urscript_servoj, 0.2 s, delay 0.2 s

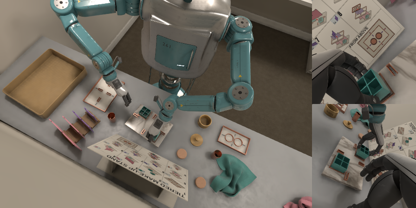R joints 101 63 -117 126 70 -34 13, 399 -179 135, 0 0 -100, 54 84 0, 66, tips 15 6 124, 24 87 125, 6 87 125. L joints 89 19 -114 99 36 -57 89, 502 29 60, 0 0 -100, -96 27 0, 45, tips 16 -16 125, 24 -76 126, 6 -76 125. Torso joints 329. Base. Camera 798 84 1009, -43 -9 -90, -32 95 6
servoj([1.7650, 1.1047, -2.0444, 2.2043, 1.2193, -0.5933, 0.2203]) # right
rq_move(79) # right
set_thumb([0.015, 0.006, 0.124]) # right
set_index([0.024, 0.087, 0.125]) # right
set_middle([0.006, 0.087, 0.125]) # right
servoj([1.5508, 0.3364, -1.9968, 1.7199, 0.6337, -0.9971, 1.5536]) # left
rq_move(136) # left
set_thumb([0.016, -0.016, 0.125]) # left
set_index([0.024, -0.076, 0.126]) # left
set_middle([0.006, -0.076, 0.125]) # left
set_torso([0.329])
set_base([0.000, 0.000, 0.0000])

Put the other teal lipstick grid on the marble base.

servoj([1.7629, 1.1036, -2.0450, 2.2019, 1.2185, -0.5911, 0.2196]) # right
set_middle([0.006, 0.088, 0.125]) # right
servoj([1.5406, 0.3361, -1.9948, 1.7111, 0.6253, -0.9922, 1.5546]) # left
rq_move(175) # left
set_thumb([0.016, -0.033, 0.122]) # left
set_index([0.023, -0.068, 0.124]) # left
set_middle([0.007, -0.068, 0.123]) # left
set_torso([0.330])
set_base([0.000, 0.000, -0.0001])
